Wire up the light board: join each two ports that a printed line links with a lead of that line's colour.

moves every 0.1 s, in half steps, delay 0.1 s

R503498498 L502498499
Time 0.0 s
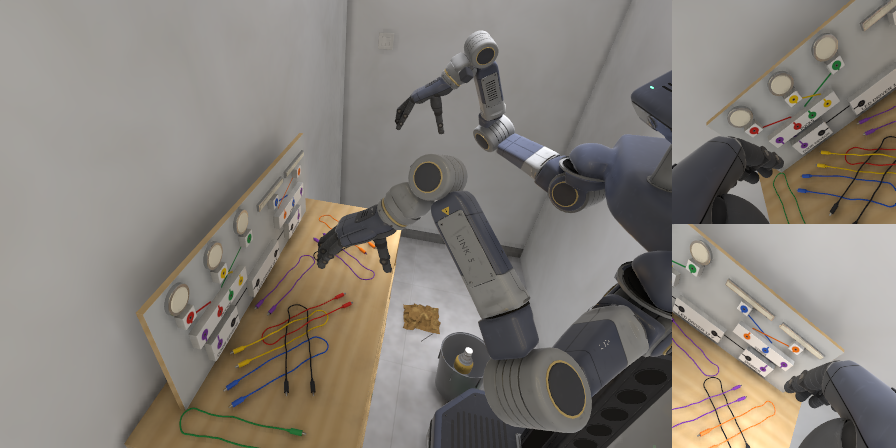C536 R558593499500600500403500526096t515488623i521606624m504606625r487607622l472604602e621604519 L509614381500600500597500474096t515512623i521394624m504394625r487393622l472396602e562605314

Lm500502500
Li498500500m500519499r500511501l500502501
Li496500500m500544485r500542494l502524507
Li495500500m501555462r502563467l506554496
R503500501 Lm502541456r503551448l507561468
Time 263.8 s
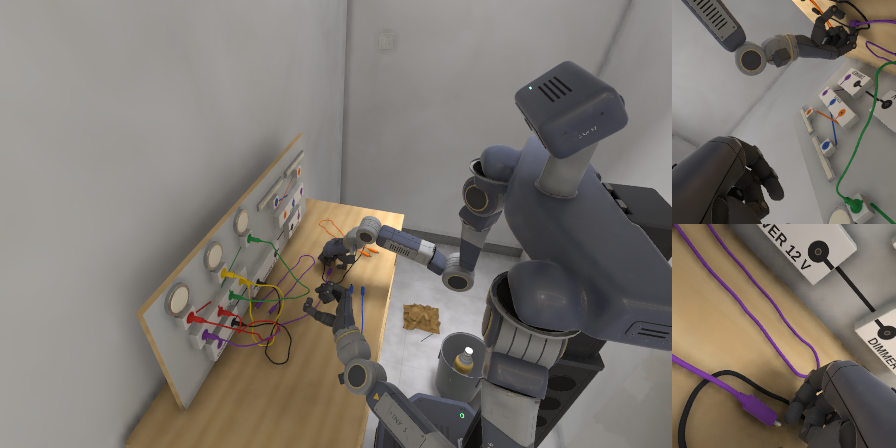C536 R500719488504599514405499532011t517528606i518565607m507543574r490540566l479539559e595688453 L485660404415481550450500414011t518472607i517435608m506457574r490460566l479461559e557664291

R494504480t500504501i500497501
Ri500496501
R500504493t500504500i500496501
Rt500503500i500496501
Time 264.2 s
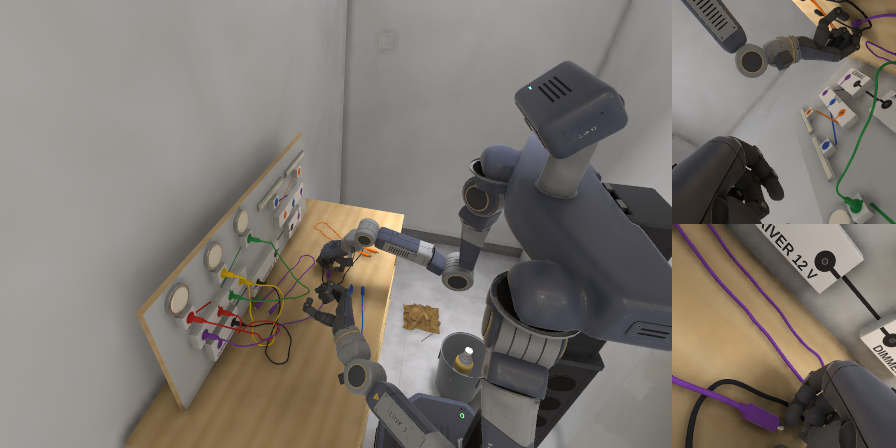C536 R498719485504599514405499532006t517532607i518562607m507543574r490540566l479539559e594688453 L485660404415481550450500414011t518472607i517435608m506457574r490460566l479461559e557664291

Ri500496501
R503504498t500502500i500496501
Rt500502500i500495501
R503504498499500498500t501503500i501495500
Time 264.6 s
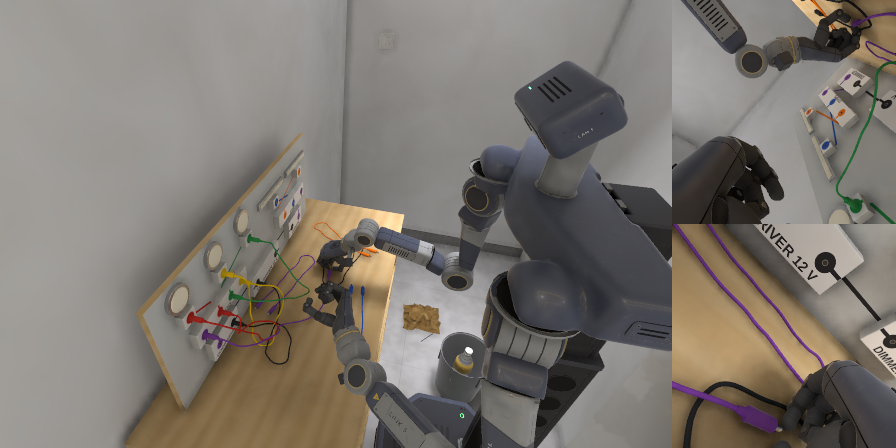C536 R498719485503599514405499532001t517535607i518558608m507543574r490540566l479539559e594688453 L485660404415481550450500414011t518472607i517435608m506457574r490460566l479461559e557664291

Ri501495500
Rt500503500i500495500
Rt500503500i500496500
Ri501496500
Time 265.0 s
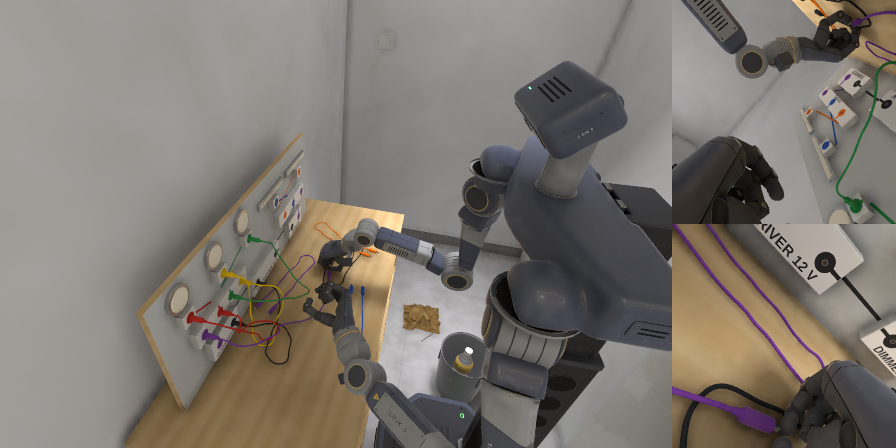C536 R498719485504599513405499532000t518537607i519553608m507543574r490540566l479539559e594688454 L485660404415481550450500414011t518472607i517435608m506457574r490460566l479461559e557664291

Rt500504499i501496499
Rt500504499i501496499
Rt500505500i500496499
hold
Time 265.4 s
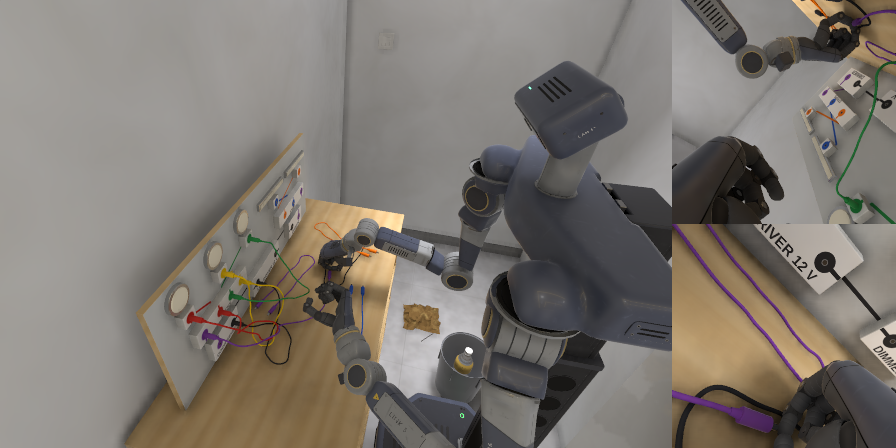C536 R498719485504599513405499532000t517540607i520551608m507543574r490540566l479539559e594688454 L485660404415481550450500414011t518472607i517435608m506457574r490460566l479461559e557664291

Rt500505499
Rt501505499
Rt501506499
hold
Ri500499499
Rt501505496i501495497
Rt502509494i502491495m500500497r500500497l500500498
Rt503512492i503488493l501500497
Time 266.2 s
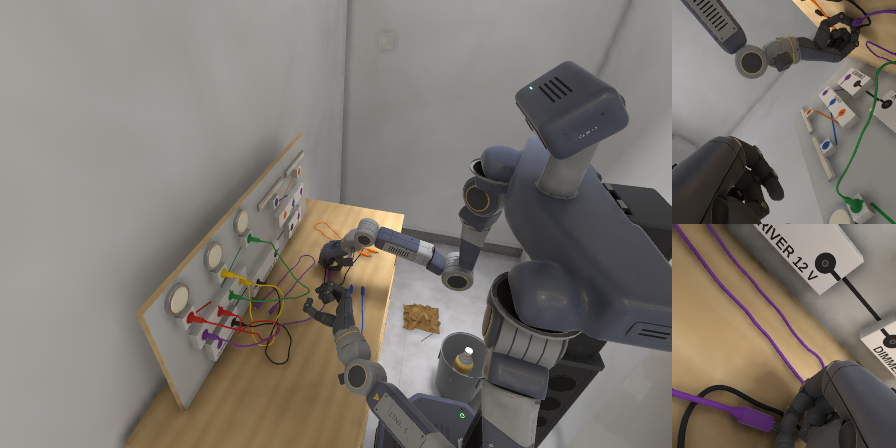C536 R498718485504599513405499532000t517542607i519552608m507543574r490540566l479539559e594688454 L485660404415481550450500414011t518472607i517435608m506457574r490460566l479461559e557664291

Rm500500497r500500497
Rm500500497r500500497l501501497
Rm500500497r500500497
Rm500500497r500500497l500500498
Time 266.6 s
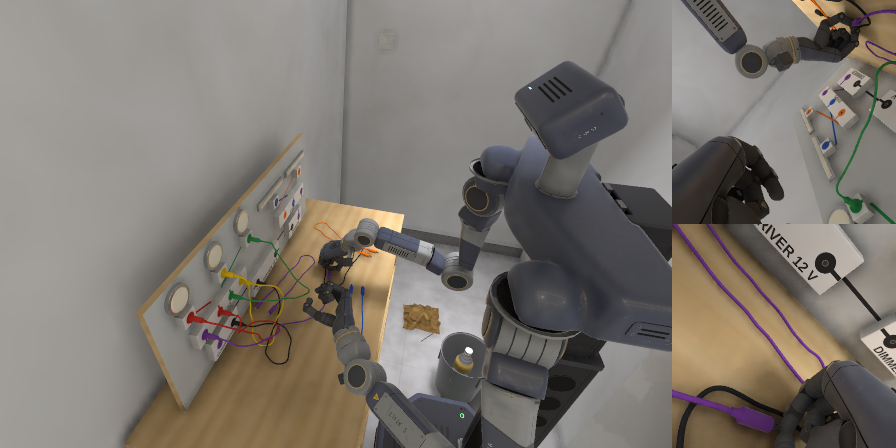C536 R498718485504599513405499532000t517542607i519551608m507543570r490540562l479539556e594688454 L485660404415481550450500414011t518472607i517435608m506457574r490460566l479461559e557664291

Rm500500497r500501497l500500498
Rm500500497l500500498
Rm500500497r500501497l500501498
R504498499m500500497l500501498
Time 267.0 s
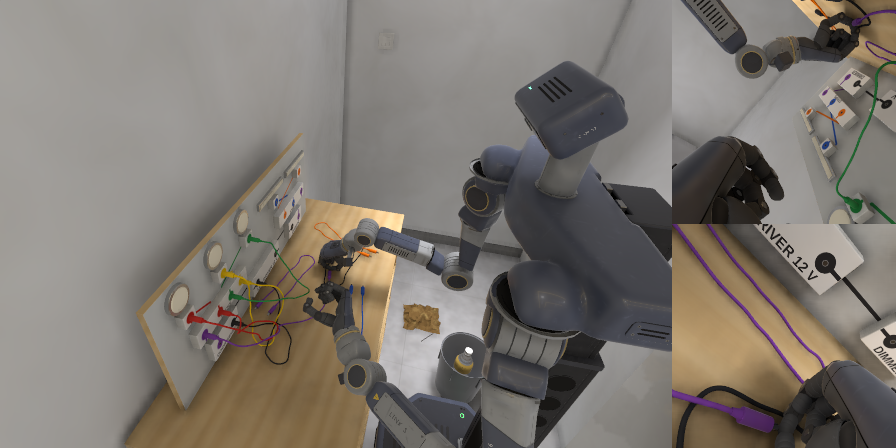C536 R498718485504599513405499532000t517542607i519551608m507543566r490541558l479540553e594688454 L485660404415481550450500414011t518472607i517435608m506457574r490460566l479461559e557664291

R503490498m500501498r500501498
R501476494500496500500l500501499
R497460485500490500500m500501499r499501499l500501499
R494448470498482501500t502512492r499502499
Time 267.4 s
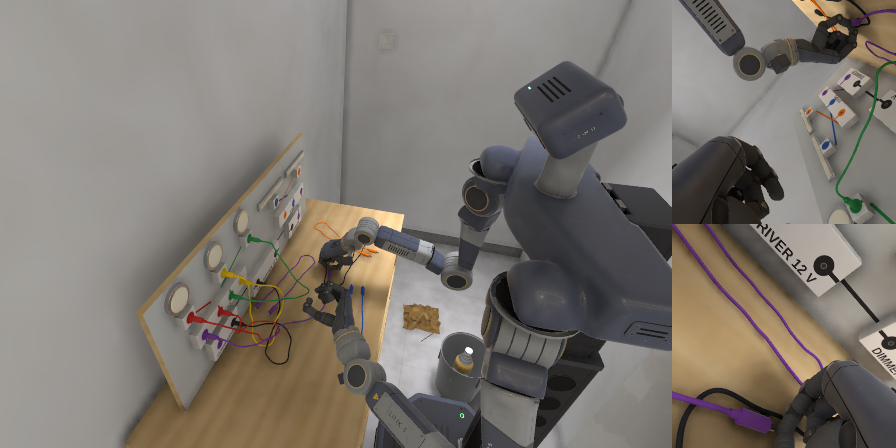C536 R498716484504599513405500531000t517542607i519551608m507544563r490542556l478541551e594688454 L485660404415481550450500414011t518472607i517435608m506457574r490460566l479461559e557664291

R491442455497474499500
R485440437497464499500t502508495i502493495m500501499r500501499l500501499
R481440420497456499500t501503497i501497498m500501498r500501498e470490541
R480440412496450501500t500501498i500499499m500500501r500500501l501500501
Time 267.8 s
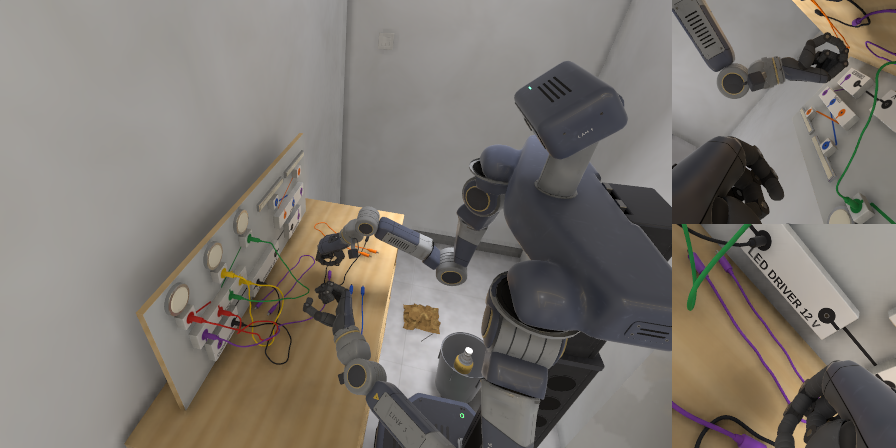C536 R495703472501599512400500508000t517542607i521551608m507545562r490543555l478542550e588687461 L485660404415481550450500414011t518472607i517435608m506457574r490460566l479461559e557664291

R478440408496446501500m500499504r500499503l501498503
R478442406494444499500i500499499m500499505r500498504l501498504
R478442406496444498500r500499503 L503500501
R477442404496446498500m500499502r500499502 L505502507
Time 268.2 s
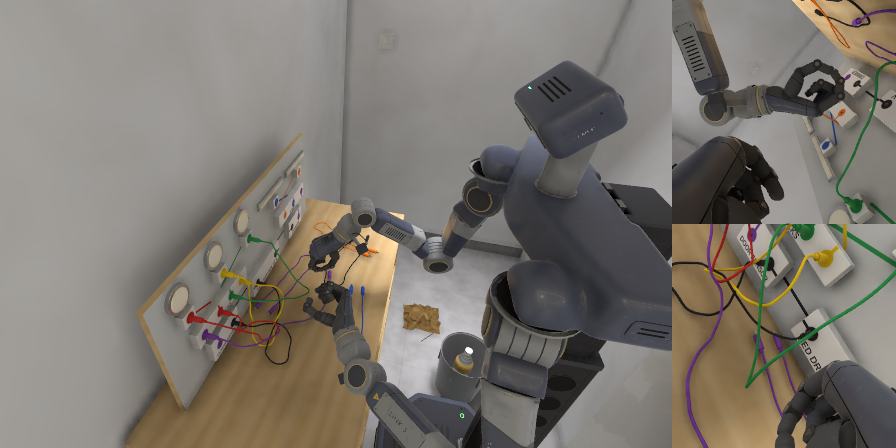C536 R490691455497599510404500473000t517541606i520552608m507544565r490542558l478541553e579683468 L485660404415481550450500414011t518472607i517435608m506457574r490460566l479461559e557664291

R475442405494446499500 L506506515500502500500
R478444408494446499500r500500501 L508508526501504502500
R479446414496450498500m499500501 L510510532501504502500
R481454428497458499500l500500501 L511510534500506500500
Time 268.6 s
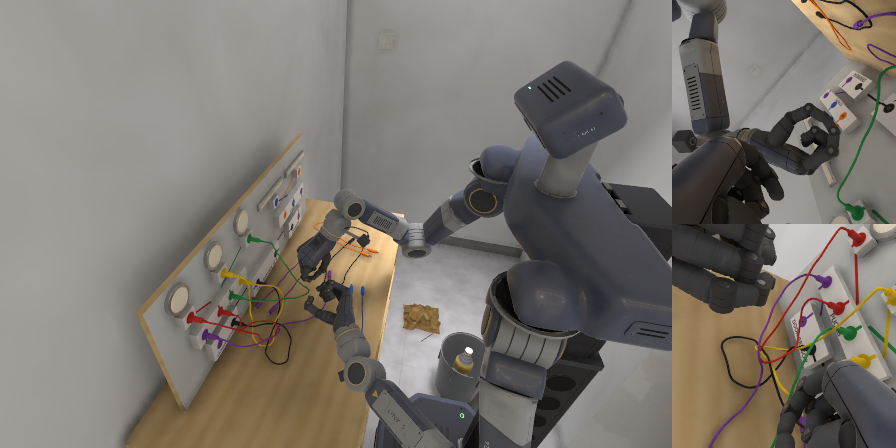C536 R485679434495600506423500436000t517541606i520552608m507544567r490541560l478540554e561674474 L486661407416481551448500414011t518472607i517435608m506457574r490460566l479461559e556666293

R486462441497466499500m500500501 L510510532
R491474460497478499500 L509508528500504500500
R496484476497486499500l501500500 L508504521
R500492490 L505502511
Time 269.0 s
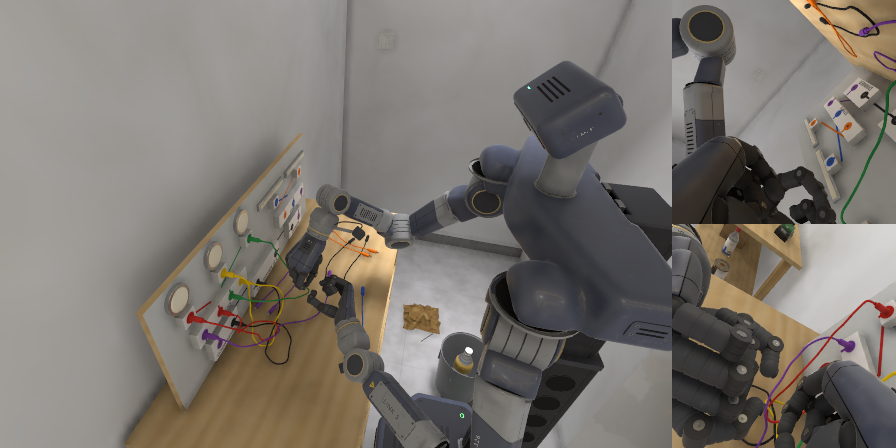C536 R481671420495600503443500418000t517541606i520552608m507544568r490542560l478540555e548665473 L487664414418481554445500416011t518472607i517435608m506457574r490460566l479461559e553669298

R502496499 L503500505
hold
hold
R505504507501504502500i500499499
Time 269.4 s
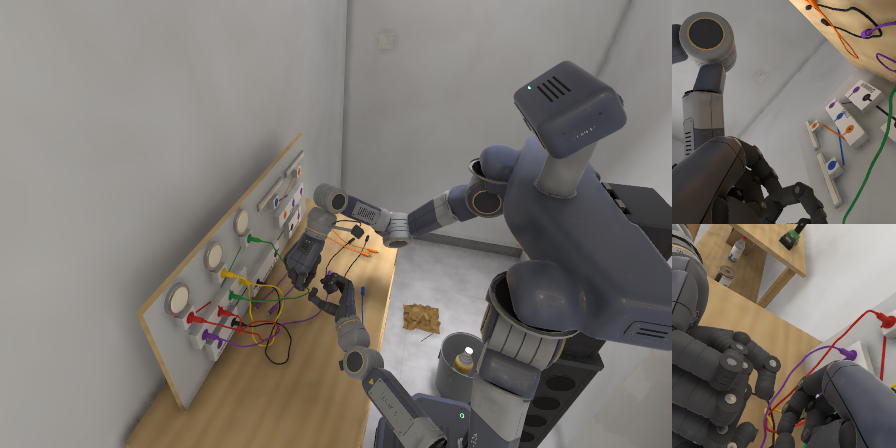C536 R481670419496600503444500417000t517541606i520552608m507544568r490542560l479540555e548665473 L488664415418481554445500416011t518472607i517435608m506457574r490460566l479461559e553670298

R507508514501512502500t501498500i500502500m500500501r500499501l500500501e514508510
R511516526501522502500t500491500i499509500m500500504r500498503l501499503
R516522537501532502500t500486501i498514501m500500506r500499505l500498503
R521528548501542502500i498512500l500499503
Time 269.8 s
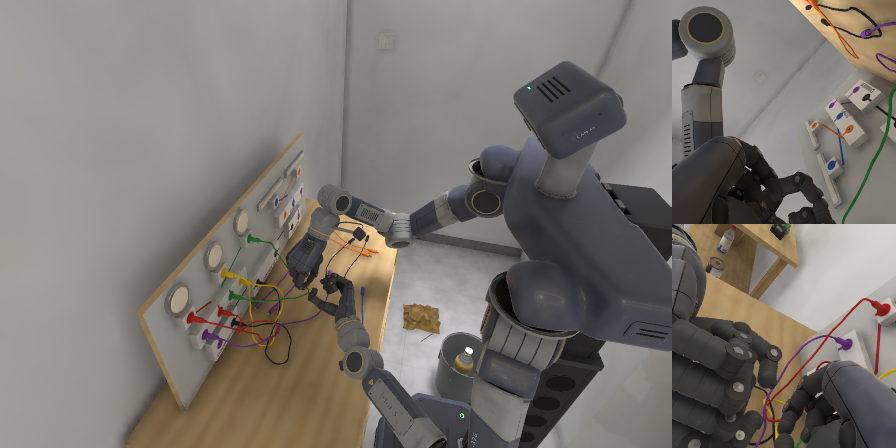C536 R482672422495600504437500422000t517538606i520555608m507543570r490541562l479540556e551667474 L488664415418481554445500416011t518472607i517435608m506457574r490460566l479461559e553670298

R524532556504550502500t500494500r500500502
R526538562504556502500i499502500r500500501
R526540565504558502500r500500501l500500501
R526538565506558501500
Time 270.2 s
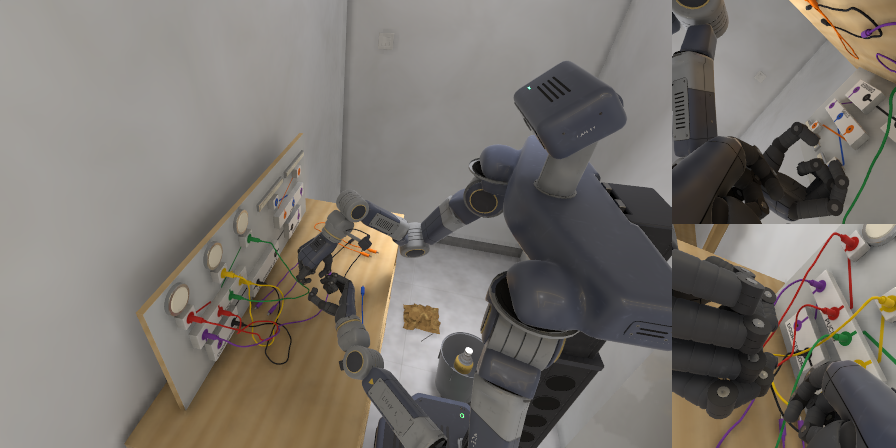C536 R487679434495600507414500450013t517527607i518567608m507543574r490540565l478539559e564676473 L488664415418481554445500416011t518472607i517435608m506457574r490460566l479461559e553670298

R526538562506556501500i500499500
R525542561506552501500t500501500
R522546556506550501500i500499500l501500500
R518548546504540499500
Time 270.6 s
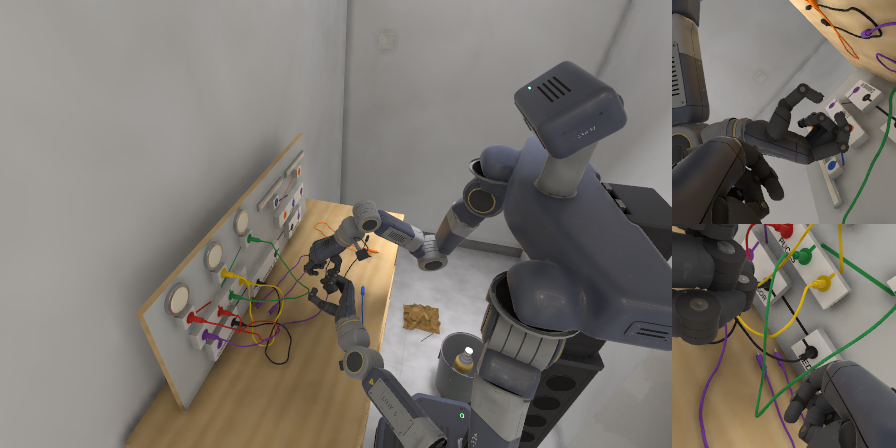C536 R493689450499599512400499494012t517528606i518566608m507544574r490540566l478539560e580685465 L488664415418481554445500416011t518472607i517435608m506457574r490460566l479461559e553670298

R514552534504530499500
R509550520503520501500
R507544510502510499500
R503530505
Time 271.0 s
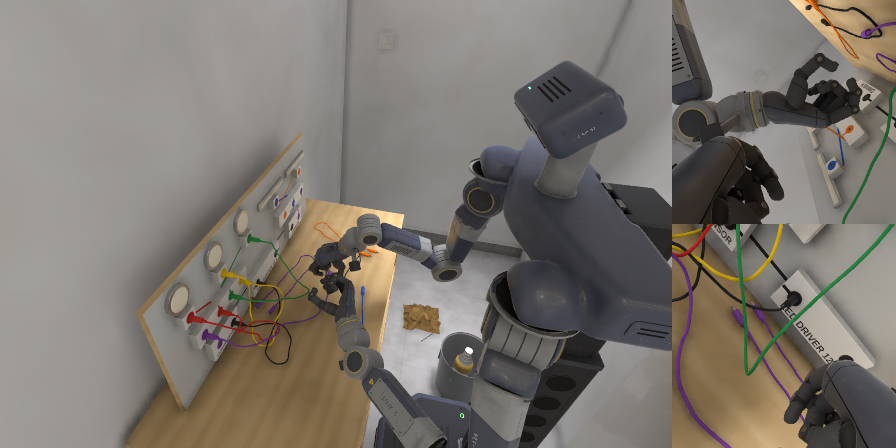C536 R495699456501599513401499514011t517528606i518566608m507544574r490540566l479539560e586687460 L488664415418481554445500416011t518472607i517435608m506457574r490460566l479461559e553670298

R501520502
hold
R503502501
hold
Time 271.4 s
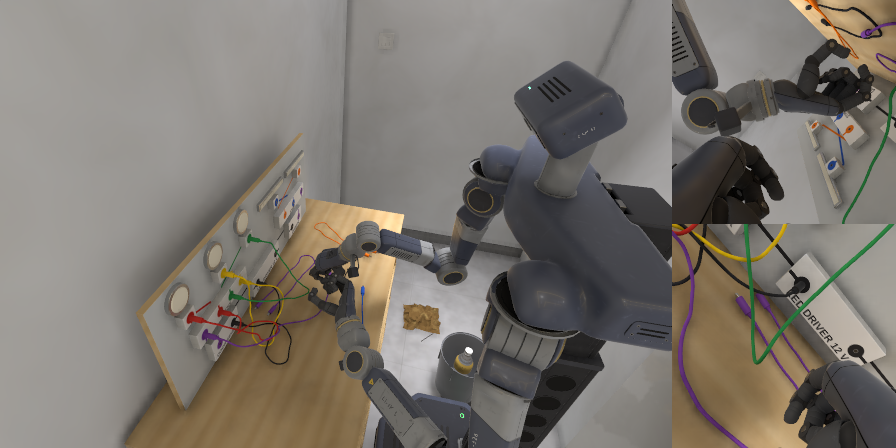C536 R495704457502599514401500515011t517528606i518566608m507544574r490540566l479539560e589687458 L488664415418481554445500416011t518472607i517435608m506457574r490460566l479461559e553670298

hold
R503506498t500502500i500497500
R503516498t500502499i500497499m500500499r500500499
R504528499500502500500t500502500i500498500m499500500r499500500
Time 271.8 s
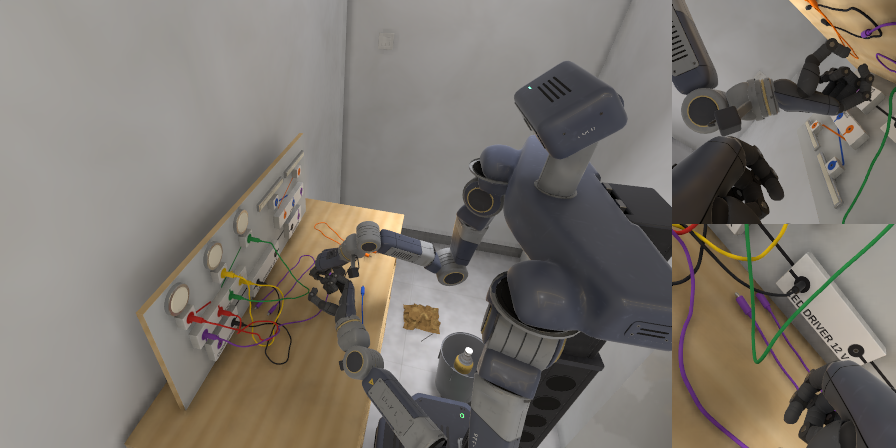C536 R495705456502599514401500515010t517529606i518565608m507543574r490540566l479539560e590688457 L488664415418481554445500416011t518472607i517435608m506457574r490460566l479461559e553670298

R506538498t500502499i500498499r500500499
R504542499t500501500i500500501r500500501
R503540501i500501500
R503534501t500499501i500501500
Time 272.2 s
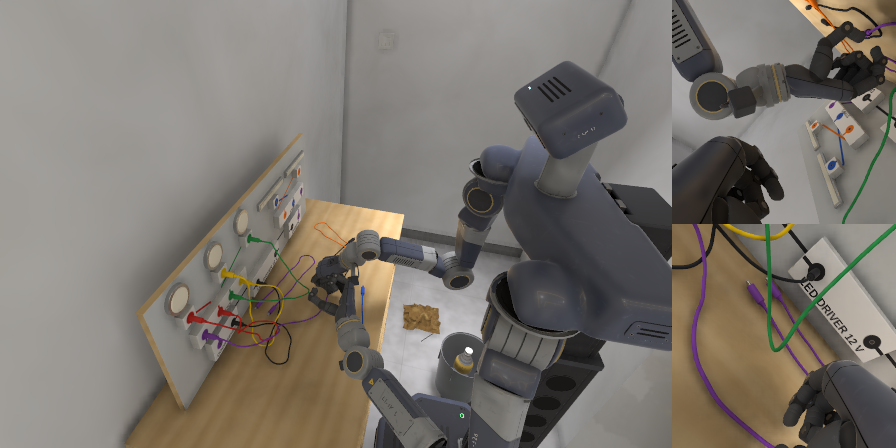C536 R496713456503599514401500516007t517531606i518563608m506543574r490540566l479539560e593688454 L488664415418481554445500416011t518472607i517435608m506457574r490460566l479461559e553670298

R503528501t500503501i500495500
R501518502t500504500
R502510499t500504500
Rt500503500i500495500
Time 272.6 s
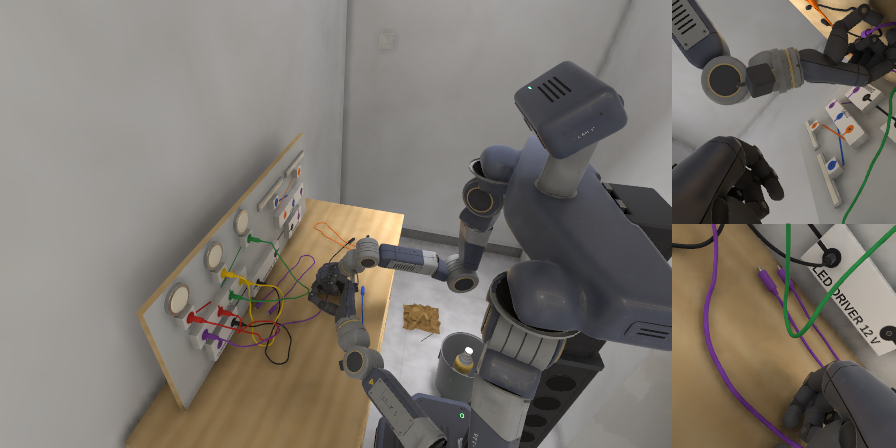C536 R496719457502599514401500516004t517533607i518561608m506543574r490540567l479539560e595688452 L488664415418481554445500416011t518472607i517435608m506457574r490460566l479461559e553670298

hold
Ri500495500
R504506499500500500500t500502500i500495501
hold
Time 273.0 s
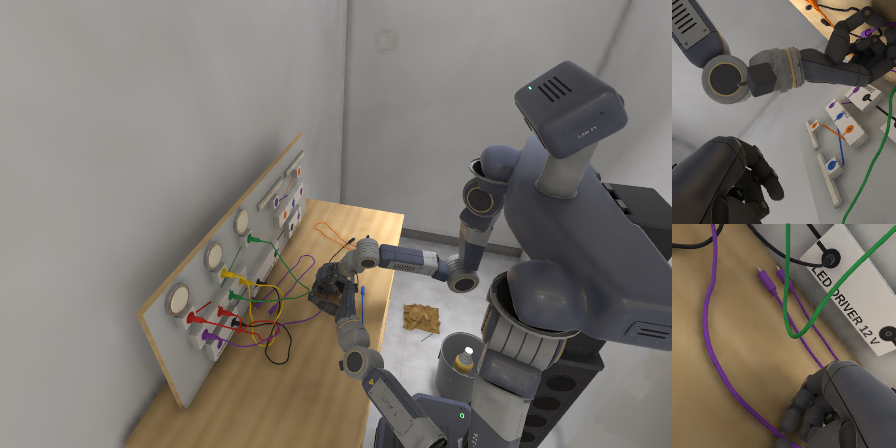C536 R495719457502599514401499516000t517536607i519556607m506543574r490540567l479539560e596688451 L488664415418481554445500416011t518472607i517435608m506457574r490460566l479461559e553670298

Rt500503500i500496500
Rt500504500i500495500
R504504499
R505500497t500504500
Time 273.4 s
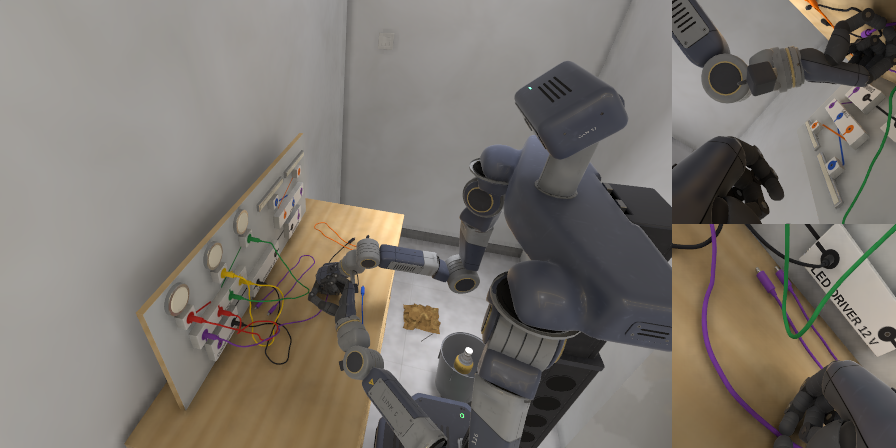C536 R495719457501599514401499516000t517539607i519553608m506543574r490540567l479539560e596688451 L488664415418481554445500416011t518472607i517435608m506457574r490460566l479461559e553670298

R504494492t500501498i500498499r500500499
R503482483t501505497i501495497m500500499r500500498l500500499
R501470477t502509495i502492495m501500497r500500497l500500497
R501470463t501508496i501493496r500500497l501500497
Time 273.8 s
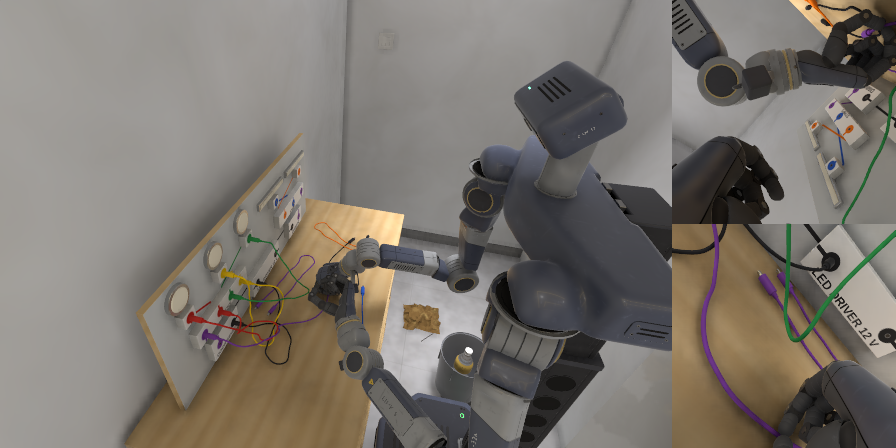C536 R496716454502599514401499516000t517539607i519553608m506543573r490540565l479539559e594688452 L488664415418481554445500416011t518472607i517435608m506457574r490460566l479461559e553670298

R498474448t500505497i500495497m500500497r500500497
R499488435m500500497r500500497l501501497e471496525
R499500428m500500497r500500497e469496522
R498510433t501506497i501495497m500500497r500500497
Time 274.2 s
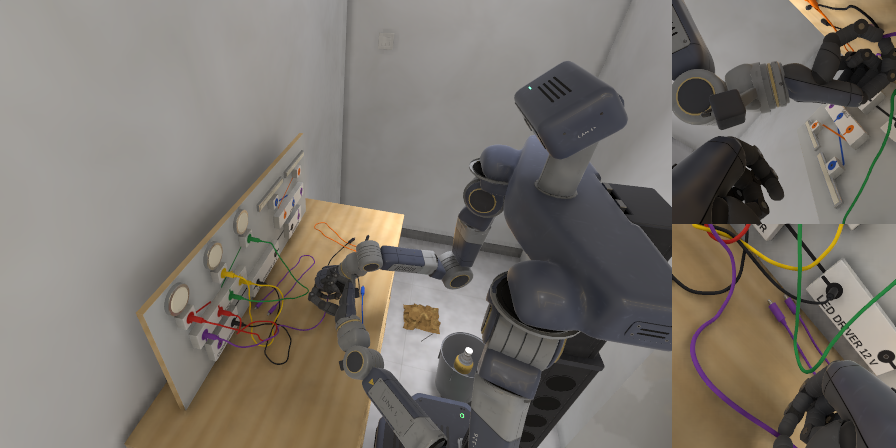C536 R495712444502599514401499516000t517539607i519553608m506543570r490540562l479539556e590688456 L488664415418481554445500416011t518472607i517435608m506457574r490460566l479461559e553670298

R498516438m500500497l500501498
R500522454t501505497r500501498
R502522467m500501498
R500516483r500501499
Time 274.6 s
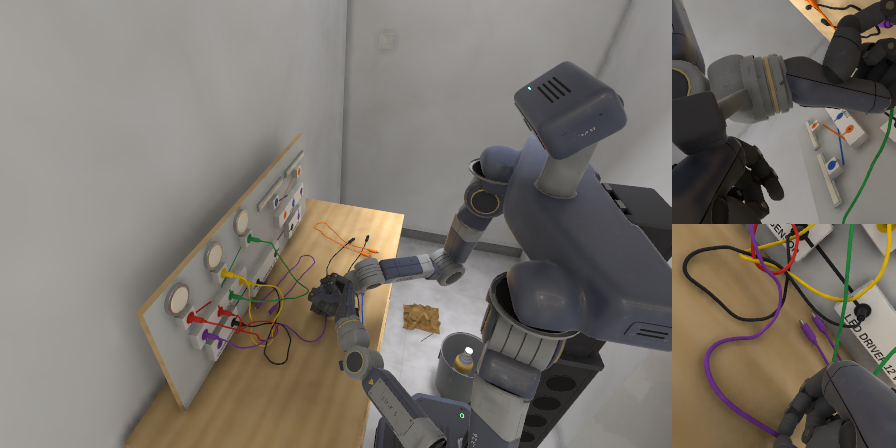C536 R495716430502599514401500516000t517539607i519552608m507543566r490541559l479541553e585687457 L488664415418481554445500416011t518472607i517435608m506457574r490460566l479461559e553670298

R502512492r499501499
hold
hold
R502500499r500501500
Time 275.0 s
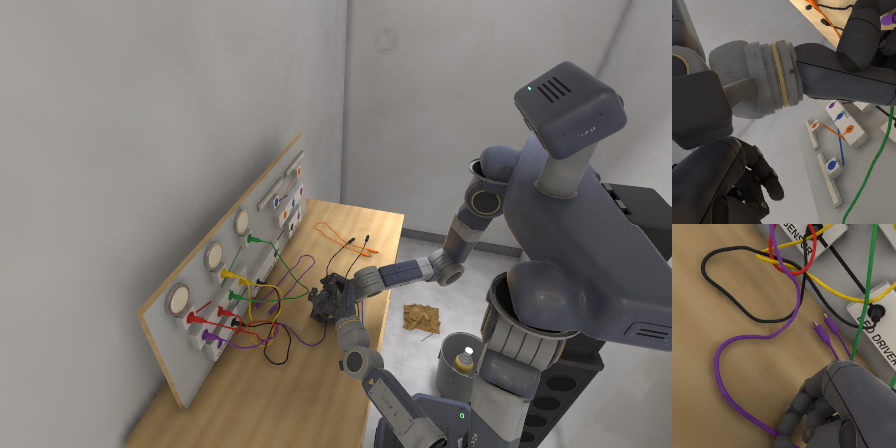C536 R494718428502599514401499516000t517539607i519552608m507544565r490541558l479541553e585687457 L488664415418481554445500416011t518472607i517435608m506457574r490460566l479461559e553670298

hold
hold
R501498502t501504498i501497498m500500501
R501498502499498498500t500497499i499505499m500500502r500499503l500500502
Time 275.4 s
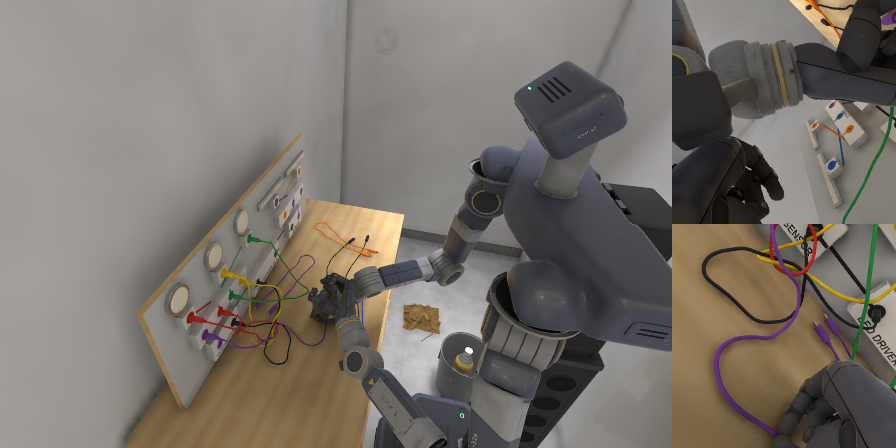C536 R494718428502599514401499516000t517538607i519552608m507544565r490542558l479541553e585687457 L488664415418481554445500416011t518472607i517435608m506457574r490460566l479461559e553670298

Rt500490500i499513500m500499507r500499504l500499503
R501496502t500487500i498515500m500500505
R503496501i499511500m500501504l501498503
R503496501i499505500m500500504r500500502l501498503
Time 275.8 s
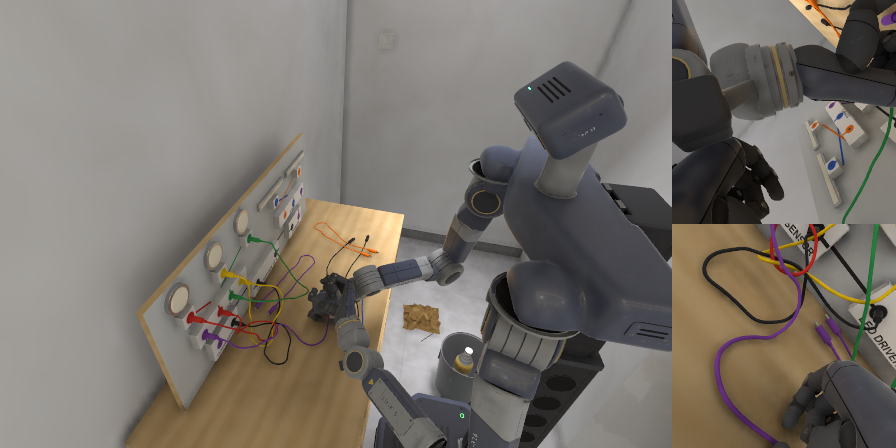C536 R494718428503599514401500515008t517530607i518563608m507544571r490541562l478540555e584687457 L488664415418481554445500416011t518472607i517435608m506457574r490460566l479461559e553670298

R503494501r500500502
R503490501t500501500r500499503l500501502
R502486499t500503499i501497499m499500500
R501480502i501497500l500501501
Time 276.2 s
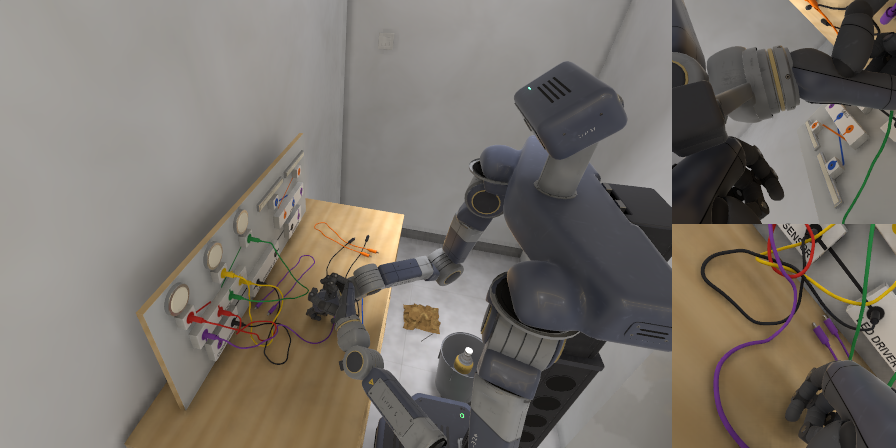C536 R495717428502599514401500515015t518526607i517568608m507544574r490541564l479538558e584687457 L488664415418481554445500416011t518472607i517435608m506457574r490460566l479461559e553670298

R502472506i500498499m500500499
R504466512i500499500m501500500
R505464528500498500500i500498499
R506466544500496500500t500500501i500500501m500500501
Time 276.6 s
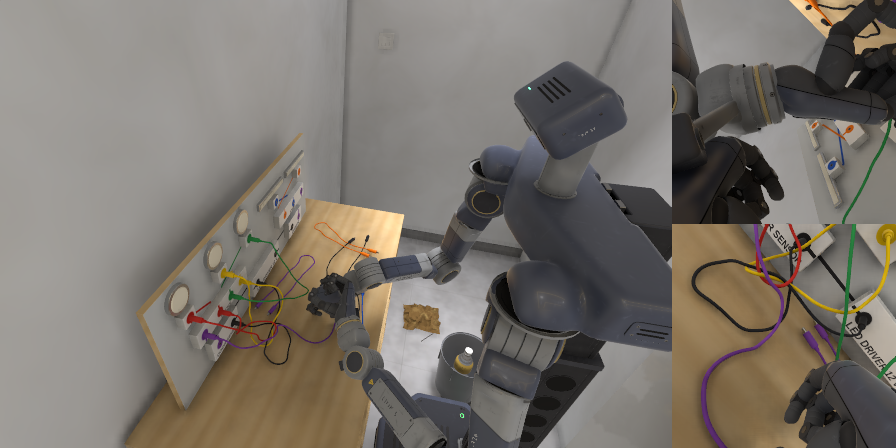C536 R495711429502599514401500515011t518529606i518566607m506544574r490540566l479539559e582687458 L488664415418481554445500416011t518472607i517435608m506457574r490460566l479461559e553670298

R508476558500494500500
R508484568500494500500
R508488565500494500500
R506490554
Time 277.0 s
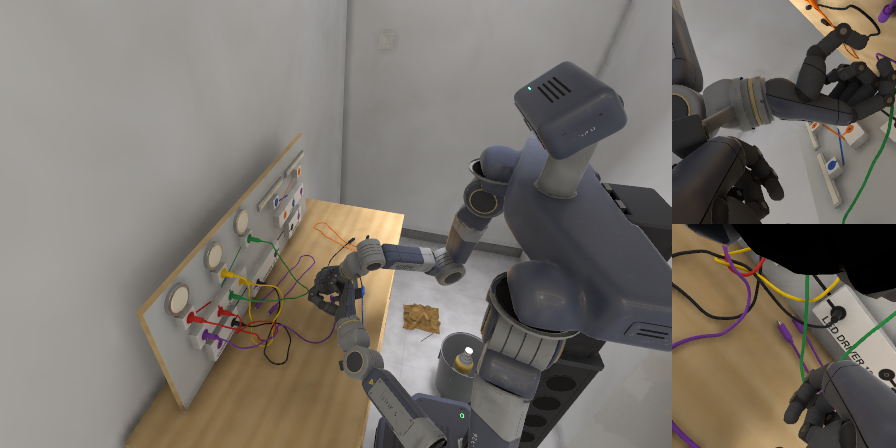C536 R496706443502599514401500511011t518529607i518566608m506544575r490540566l479539559e588688457 L488664415418481554445500416011t518472607i517435608m506457574r490460566l479461559e553670298

R505492538500498500500
R504494524500498500500
R504498512
hold
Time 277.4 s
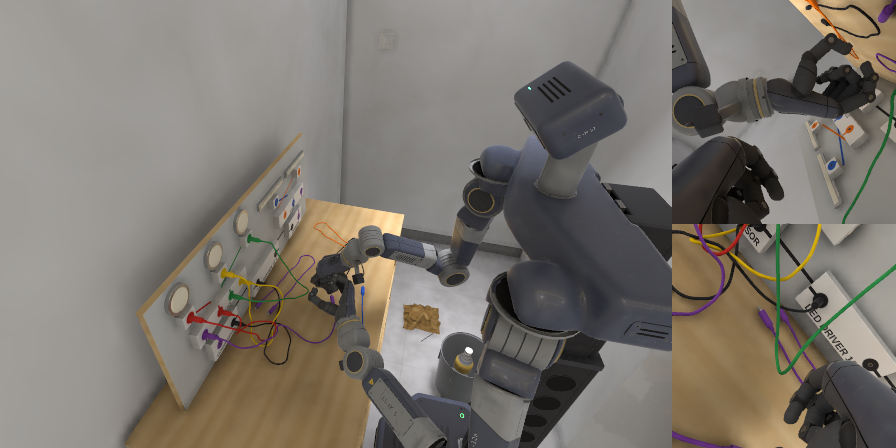C536 R496704450501599513400500509011t518529607i518566608m506544575r490540566l479539559e590688457 L488664415418481554445500416011t518472607i517435608m506457574r490460566l479461559e553670298

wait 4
R502498499
hold
R502500499
hold
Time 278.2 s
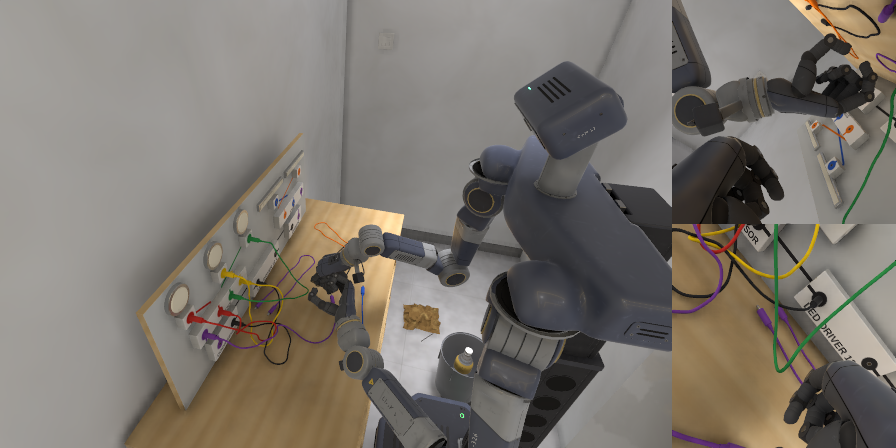C536 R496704450502599514400500509011t518529607i518566608m506544575r490540566l479539559e590688457 L488664415418481554445500416011t518472607i517435608m506457574r490460566l479461559e553670298

hold
R504502502500494500500
R507506503501486502500
R508508502499478503500
R509510503498474501500
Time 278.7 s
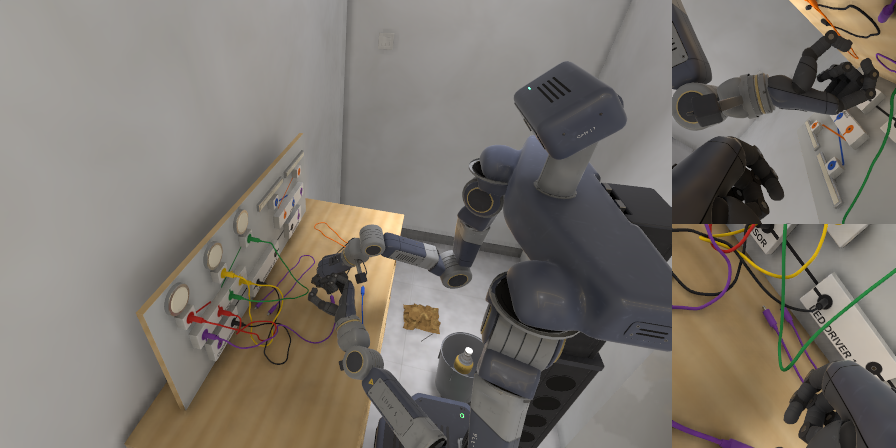C536 R497706451499599514400500499011t518529607i518566608m506544575r490540566l479539559e593688454 L488664415418481554445500416011t518472607i517435608m506457574r490460566l479461559e553670298

R509520503500474500500
R509532503500478500500
R507540503500488500500
R503542501500496500500
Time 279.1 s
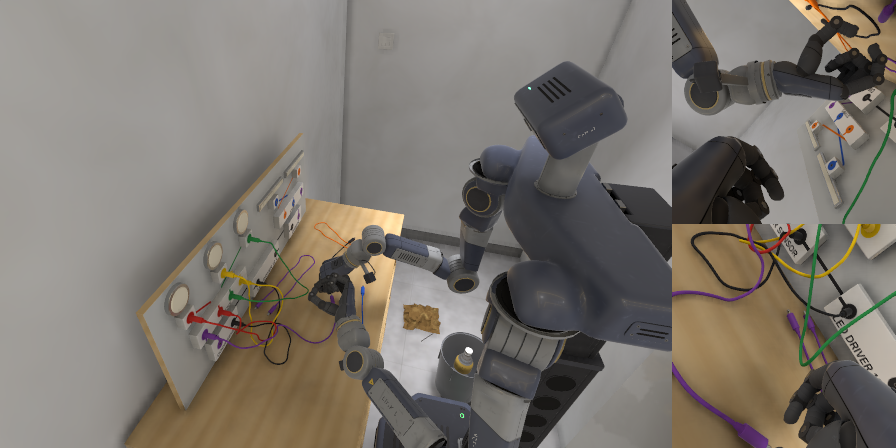C536 R498712451498599513401500484011t518529607i518566608m506544575r490540566l479539559e597689450 L488664415418481554445500416011t518472607i517435608m506457574r490460566l479461559e553670298

R503536501
R503528501t500504500i500496500
R503518501t500505500i500495500
R502510499i501495500
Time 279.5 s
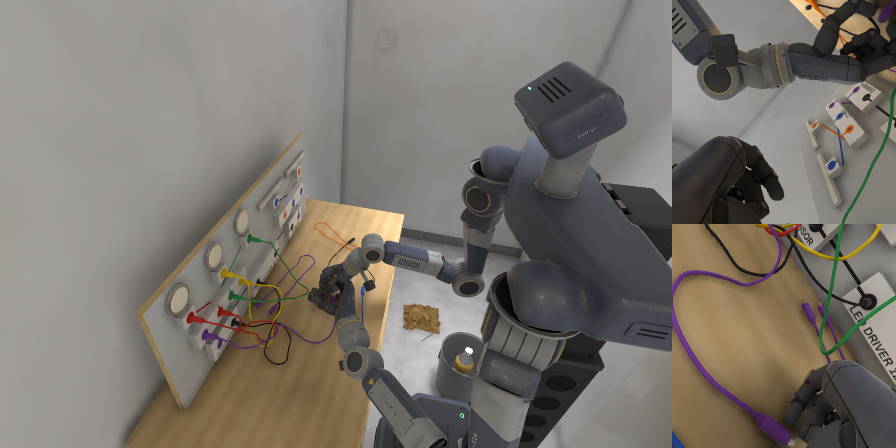C536 R498718451498599513401500484008t518531607i518564608m506544575r490540566l479539559e599689448 L488664415418481554445500416011t518472607i517435608m506457574r490460566l479461559e553670298

Ri501495500
Ri501495500
Rt500501500i500495501
Rt500499499i500499500
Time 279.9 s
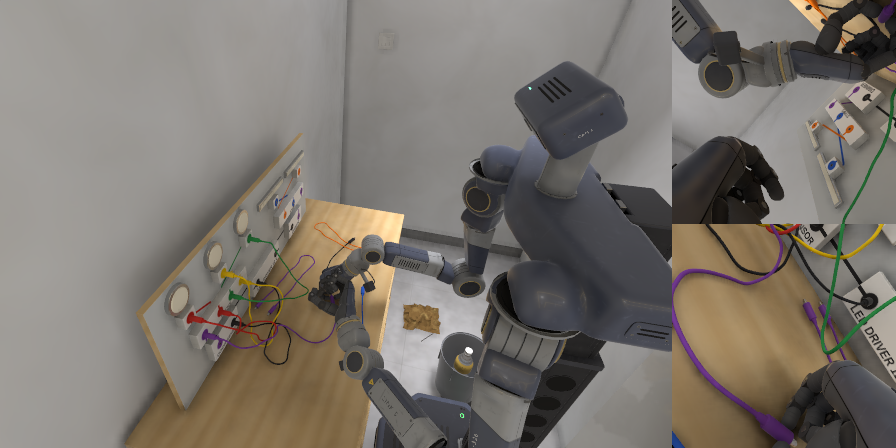C536 R498719451497599513401499484002t517534607i519559608m506544575r490540566l479539559e599689447 L488664415418481554445500416011t518472607i517435608m506457574r490460566l479461559e553670298

Rt501504497i501496498m500500498r500501499l500500499
Rt501508495i501493495m500500497r500500497l501500497
R503496501t501510495i501492495m500500497
R503486501500498500500t501510496i502491496m500500497r500500497
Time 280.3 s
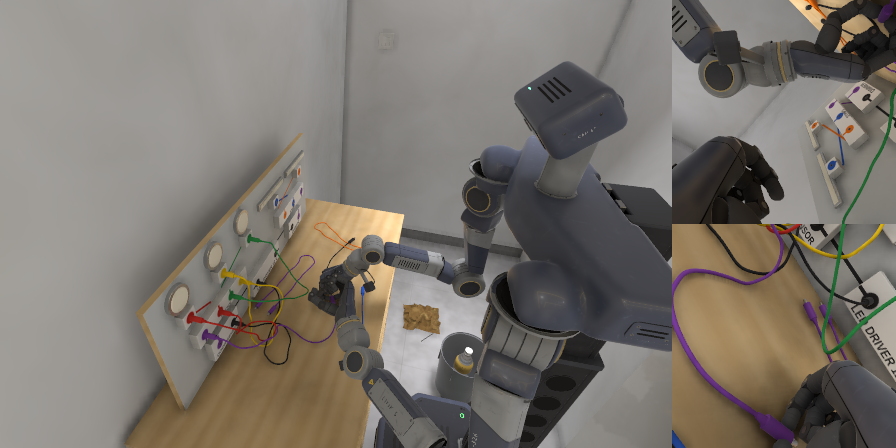C536 R498719451498599513401500484000t518535605i519557606m506544572r490540563l479539557e599689447 L488664415418481554445500416011t518472607i517435608m506457574r490460566l479461559e553670298

R499470496500496500500t501509497m500500497r500500497l501500498
R498456490500492500500i502490496m500500497l500500498
R491440480498484501500t500505498i500493497m500500497r500500497l500500498
R484430467497476499500t500502499i499496498m500500497l500500498e446490567
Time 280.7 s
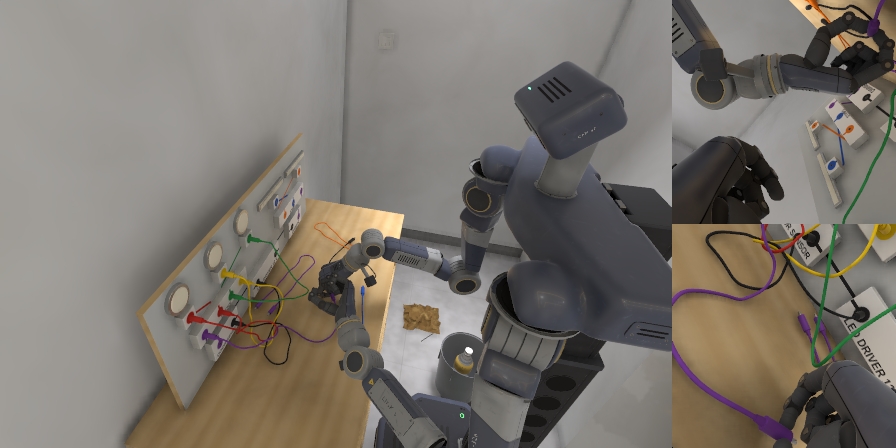C536 R497710449496599513403499477000t517535606i520557608m507544568r490540560l479539555e595689452 L488664415418481554445500416011t518472607i517435608m506457574r490460566l479461559e553670298

R478422454496466498500m500500497r500501497l500501498
R472418446496458498500t501504498i501495497m500500497l500501498
R468414437496452498500i501496497m500500497
R466414434495452496500t501505498i501495497m500501498r499501499l500501499
